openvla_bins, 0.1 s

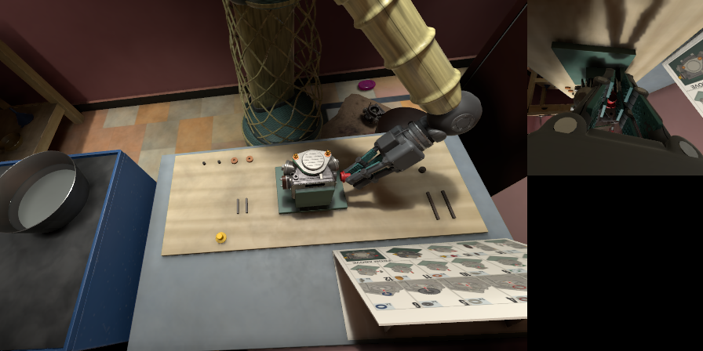R 230 4 618, -62 55 56, 2 72 -69, 14. Camera 670, -10 -47 -87

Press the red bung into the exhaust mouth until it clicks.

125 129 128 130 127 128 10
